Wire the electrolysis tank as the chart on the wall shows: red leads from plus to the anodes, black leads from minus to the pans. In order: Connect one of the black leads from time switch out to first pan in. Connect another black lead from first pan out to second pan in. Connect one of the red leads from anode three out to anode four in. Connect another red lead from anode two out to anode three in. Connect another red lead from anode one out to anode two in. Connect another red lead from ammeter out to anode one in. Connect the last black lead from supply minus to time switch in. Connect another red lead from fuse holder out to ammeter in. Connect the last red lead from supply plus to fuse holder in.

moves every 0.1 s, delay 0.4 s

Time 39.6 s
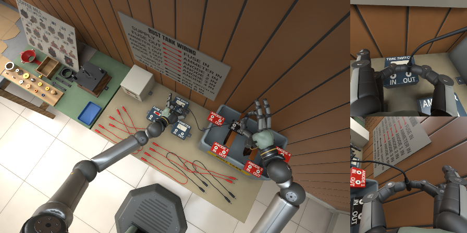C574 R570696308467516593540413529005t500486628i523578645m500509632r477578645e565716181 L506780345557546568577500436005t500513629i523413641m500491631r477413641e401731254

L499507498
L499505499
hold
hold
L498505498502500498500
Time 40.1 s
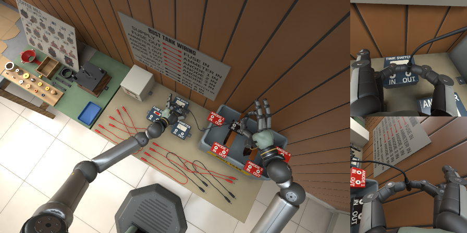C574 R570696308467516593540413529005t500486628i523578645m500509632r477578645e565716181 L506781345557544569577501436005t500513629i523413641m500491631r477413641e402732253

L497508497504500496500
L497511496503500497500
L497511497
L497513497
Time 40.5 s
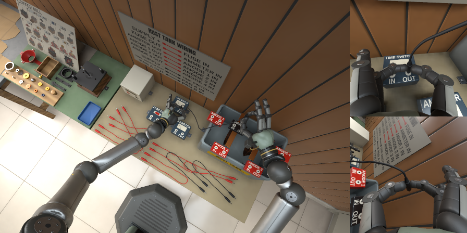C574 R570696308467516593540413529005t500486628i523578645m500509632r477578645e565716181 L506782345558544569577500436005t500513629i523413641m500490631r477413641e402732252

L496514497
L497511498
hold
hold
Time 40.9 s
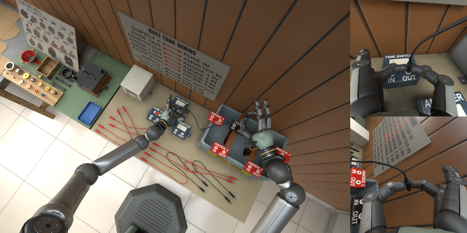C574 R570695308467516593540413529005t500486628i523578645m500509632r477578645e565716181 L505783344560538571577500436005t500513629i523413641m500490631r477413641e403733250

L499504499
L500500500t500485490m500523483
L501499500t500495497m500509495
Lt500501500m500501500
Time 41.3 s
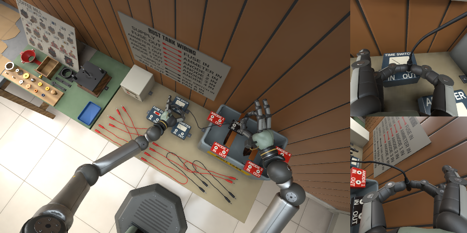C574 R570696308467516593540413529005t500486628i523578645m500509632r477578645e565716181 L505785344560538571577500436005t500513629i523413641m500490631r477413641e403733250

Lm500499500
Lt500501500
Lt500502500m500498500
Lt500504500m500496500
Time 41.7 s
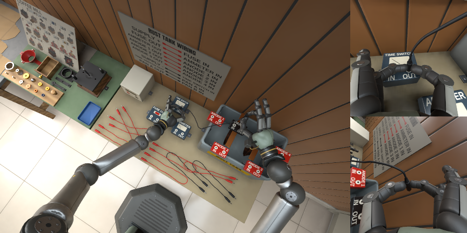C574 R570696309467516593540413529005t500486628i523578645m500509632r477578645e565716181 L505785344559539571577500436006t500514629i523413641m500491631r477413641e403733250

Lt500507500i500495497m500491500r500495497
Li500492494m500491500r500492494
Li500489492m500494500r500489492
Li500490492r500490492
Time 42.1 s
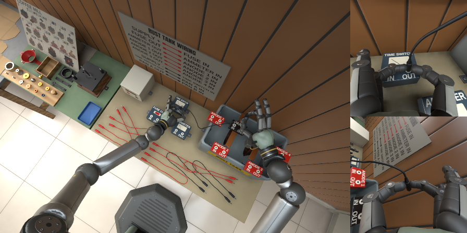C574 R570696308467516593540413529005t500486628i523578645m500509632r477578645e565716181 L505785344559539571577500436009t500515629i523413641m500489631r477413641e403733250

Li500491493m500500499r500491493
hold
hold
Li500497497r500497497
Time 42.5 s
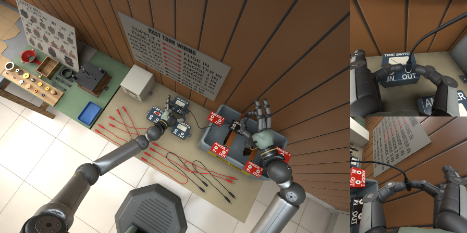C574 R570696308467516593540413529005t500486628i523578645m500509632r477578645e565716181 L505785344559539571577500436022t500521629i523403634m500481631r477403634e403733250

Lt500499500
Li500498498r500498498
R498499498 L498499499i500496497r500496497e500498503
R495500492499500502500 L495497495e495499502
R491502485498500504500 L492495490i500497497r500497497e490501498
R487504479495501509500 L489492485i500499499r500499499e484502494
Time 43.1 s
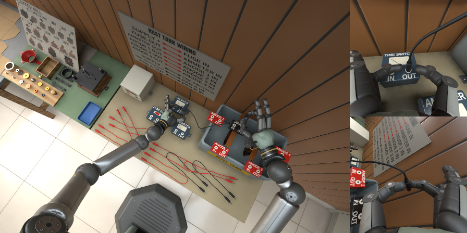C574 R570696308467516593540413529005t500486628i523578645m500509632r477578645e565716181 L505785344559539571577500436022t500521629i523400632m500481630r477400632e403733250

R485504475493502513500 L485487482e479501493
R484505475492503515500 L483481480503501503500e474498495
R484507476492503516500m500491494 L483477480505503506500
R485508477492503516500 L485480480507505510500
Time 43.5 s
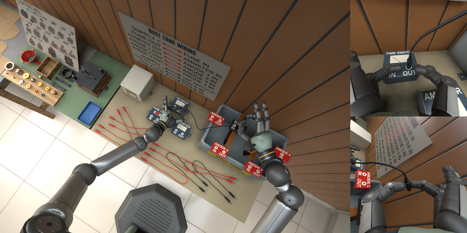C574 R567697303466517593546417532005t500486628i523578645m500509632r477578645e564719177 L503783341559539571577500436022t500520629i523397629m500481630r477397629e398733249

R486511478492503515500 L486485481509506512500
R490516483492503515500 L487488481510507513500
R494520491492503515500 L487491479510507513500
R502519503492503515500 L487493479510507513500
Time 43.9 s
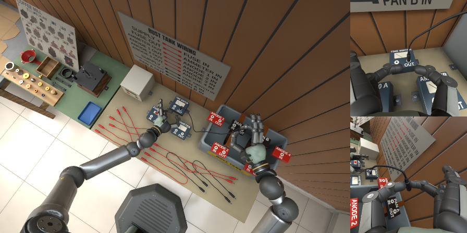C574 R561700293467520592565435538005t500486628i523578645m500509632r477578645e559726170 L496775332558540571573511433022t500520629i523397629m500481630r477397629e385732247

R508517514492504515500 L487496478510507513500
R511514520492504515500 L487497478510507513500e484491502
R512512522491505514500 L487498479509506513500
R513511521491505514500m500490493 L489498483507505510500
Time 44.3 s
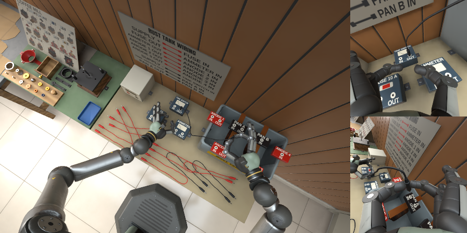C574 R559708289467524591580456541005t500486628i523578645m500509632r477578645e555729167 L490771323557541571562535430022t500520629i523397629m500481630r477397629e376728247

R513510521492505515500t500507496m500488492 L492499486505504508500
R513510521493505514500t500508496m500486491 L496499493503502504500
R513510520493505513500t500509495m500484489 L499499497
R510509515494505511500t500506497i500499501m500489493r500499500
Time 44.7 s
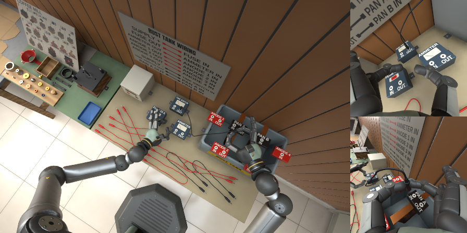C574 R564714299467528590590481539005t500486628i523578645m500509631r477578645e556726175 L485770315556543571547554430022t500520629i523397629m500481630r477397629e370725247

R505508509495504508500t500505497m500491494
R502504503497502504500i500499500
R500500500r500501500
hold
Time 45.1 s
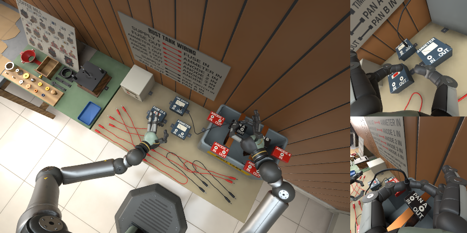C574 R569719307467531589594503534005t500486628i523578645m500509631r477577645e557721183 L484770313556543571543558431022t500520629i523397629m500481630r477397629e369725247

hold
hold
hold
L501499500
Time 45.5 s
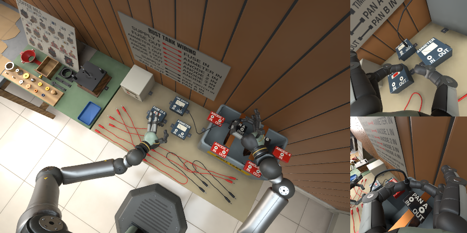C574 R569721309468532589595507532005t500486628i523577645m500509631r477578645e557721184 L484770313556543571544558431022t500520629i523397629m500481630r477397629e369725247

hold
L500499499
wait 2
R499513498501500501500t500506497i500501500m500489493
R499526497501500502500t500508496m500486491
R500523497t500509495m500484489
R500511499t500508495m500486490
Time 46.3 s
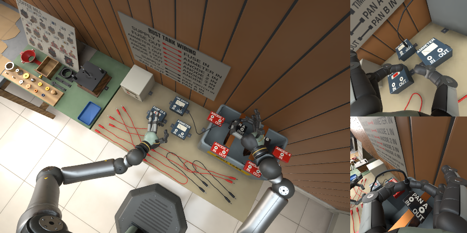C574 R569721309468532589595507532005t500486628i523577645m500509631r477578645e557721184 L484770313556543571544558431022t500520629i523397629m500481630r477397629e369725247

R499505499
hold
hold
hold
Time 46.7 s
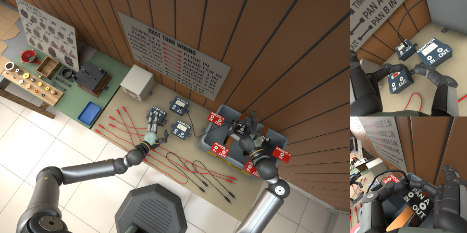C574 R569729308467531589594509532005t500486628i523578645m500509631r477578645e555723182 L484770313556543571544558431022t500520629i523397629m500481630r477397629e369725247

R500500499500500499500
R500502499
R499505499500500499500
R499507499
R499505499
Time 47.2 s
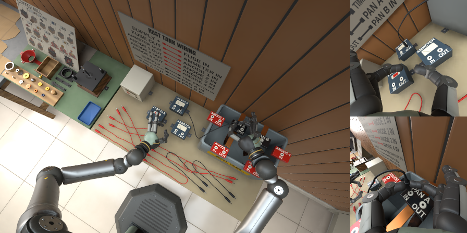C574 R569730308467531589594508532005t500486628i523578645m500509631r477578645e555723182 L484770313556543571544558431022t500520629i523397629m500481630r477397629e369725247

hold
hold
R499504499
R499507499500500499500t500510494m500483488
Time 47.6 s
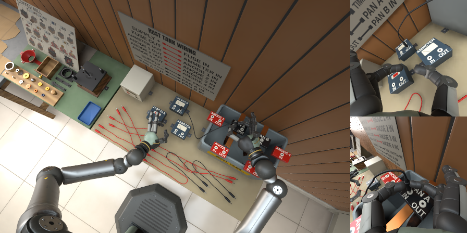C574 R569733308467531589594507532005t500486628i523578645m500509631r477578645e555724182 L484770313556543571544558431022t500520629i523397629m500481630r477397629e369725247

R499510498t500512493m500480486
R499510498t500513492m500477483
R499511498t500515490m500475480
R499512498t500517489m500473478
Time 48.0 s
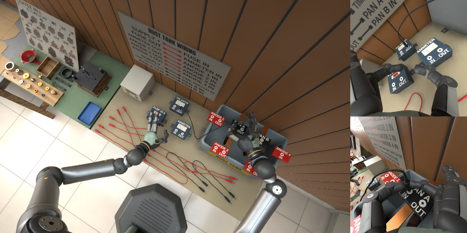C574 R569733308467531589594507532005t500486628i523578645m500509631r477578645e554724182 L484770313556543571544558431022t500520629i523397629m500481630r477397629e369725247

R499512498t500517488m500472476
hold
hold
R500503498
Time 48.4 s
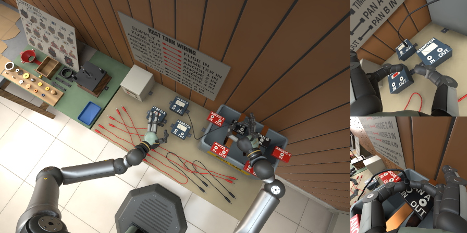C574 R569735308468531590595506532005t500486628i523578645m500509631r477578645e554724182 L484770313556543571544558431022t500520629i523397629m500481630r477397629e369725247

R500499499t500513492m500477483
R500498499t500505497m500491495
Rt500499500m500499500
Rm500501500
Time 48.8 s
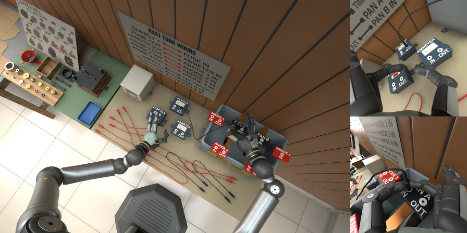C574 R569736308468531589595506532005t500487628i523578645m500509631r477578645e554724182 L484770313556543571544558431022t500520629i523397629m500481630r477397629e369725247

Rt500499500
Rt500499500m500501500
Rt500497500m500503500
Rt500492501i500508496m500509499r500508496
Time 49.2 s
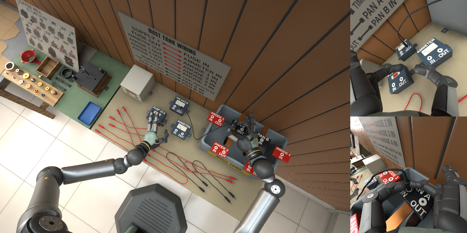C574 R569736308468532589594506532007t500485628i523578645m500510632r477578645e554724182 L484770313556543571544558431022t500520629i523397629m500481630r477397629e369725247

Rt500490502i500515491m500510499r500514492
Rt500494501i500519488m500507499r500517489
Rt500498500i500515490m500502499r500516490
Rt500502500i500511492r500511492
Ri500507495m500499500r500507494
Rr500505496
